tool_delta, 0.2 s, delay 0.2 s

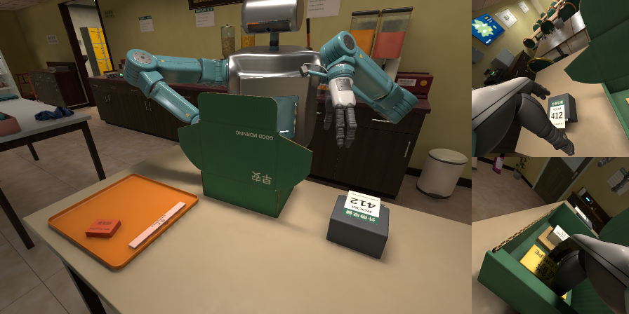R -15 433 679, 0 100 0, 89 0 -46, 46, tips 15 14 125, 21 75 125, 4 76 125. L 252 221 563, 0 100 0, 2 0 100, 96, tips 15 12 123, 21 -106 124, 4 -106 125. Base. Camera 458, -1 45 89, 100 3 0

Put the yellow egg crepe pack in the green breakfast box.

R500500505500500500485t500512499i500493499m500496499 L500500500 B500500500
